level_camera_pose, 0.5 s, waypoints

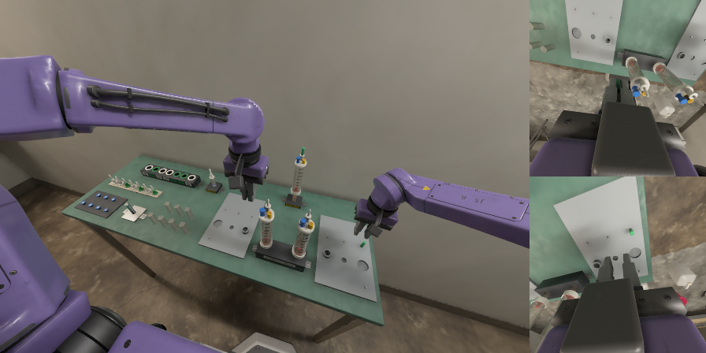R 315 518 298, 0 100 0, 92 0 -39, 21. L -42 361 318, 0 100 0, 96 0 -29, 9. Base. Camera 644, 0 68 73, 100 0 0
R579630324500600500592500461021 L489590330500600500596500471009 B500500500

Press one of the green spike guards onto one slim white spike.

R590645326500600500593500462021 L502582325501600500596500470000
